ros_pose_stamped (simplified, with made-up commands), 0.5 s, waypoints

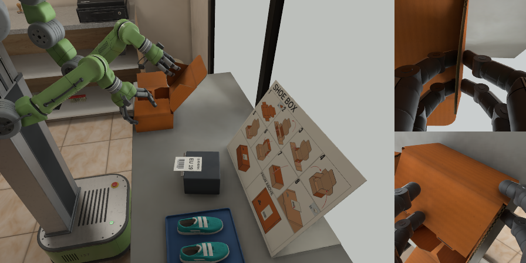R 408 -76 89, 51 16 -85, -81 -25 -53, 83, tips 18 -50 147, 18 49 147, -18 54 146, -18 -51 146. L 560 109 159, 69 2 -72, -3 100 0, 0, tips 18 7 145, 18 -5 146, -18 -7 146, -18 6 146. Base. Camera 483 -938 658, 12 77 -63, 98 -18 -2
right_pose: {position: {x: 0.4078, y: -0.0759, z: 0.0889}, orientation: {x: -0.773, y: 0.571, z: -0.162, w: 0.224}}
right_gripper: {position: 0.0828}
right_thumb: {thumb_x: 0.0185, thumb_y: -0.0495, thumb_z: 0.1465}
right_index: {index_x: 0.0184, index_y: 0.0493, index_z: 0.1467}
right_middle: {middle_x: -0.0184, middle_y: 0.0540, middle_z: 0.1462}
right_ring: {ring_x: -0.0184, ring_y: -0.0505, ring_z: 0.1462}
left_pose: {position: {x: 0.5596, y: 0.1087, z: 0.1590}, orientation: {x: -0.013, y: 0.927, z: 0.006, w: 0.374}}
left_gripper: {position: 0.0000}
left_thumb: {thumb_x: 0.0182, thumb_y: 0.0070, thumb_z: 0.1452}
left_index: {index_x: 0.0184, index_y: -0.0055, index_z: 0.1460}
left_middle: {middle_x: -0.0184, middle_y: -0.0066, middle_z: 0.1457}
left_ring: {ring_x: -0.0184, ring_y: 0.0057, ring_z: 0.1456}
base: {forward: 0.0000, left: 0.0000, turn_left: 0.000}

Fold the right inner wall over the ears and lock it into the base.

right_pose: {position: {x: 0.4083, y: -0.0758, z: 0.0884}, orientation: {x: -0.771, y: 0.573, z: -0.162, w: 0.226}}
right_gripper: {position: 0.0821}
right_thumb: {thumb_x: 0.0185, thumb_y: -0.0494, thumb_z: 0.1465}
right_index: {index_x: 0.0184, index_y: 0.0486, index_z: 0.1468}
right_middle: {middle_x: -0.0184, middle_y: 0.0456, middle_z: 0.1466}
right_ring: {ring_x: -0.0184, ring_y: -0.0460, ring_z: 0.1465}
left_pose: {position: {x: 0.5594, y: 0.1084, z: 0.1586}, orientation: {x: -0.012, y: 0.929, z: 0.005, w: 0.370}}
left_thumb: {thumb_x: 0.0182, thumb_y: -0.0161, thumb_z: 0.1305}
left_index: {index_x: 0.0184, index_y: 0.0275, index_z: 0.1220}
left_middle: {middle_x: -0.0184, middle_y: 0.0289, middle_z: 0.1209}
left_ring: {ring_x: -0.0184, ring_y: -0.0268, ring_z: 0.1236}
base: {forward: -0.0001, left: -0.0005, turn_left: 0.000}
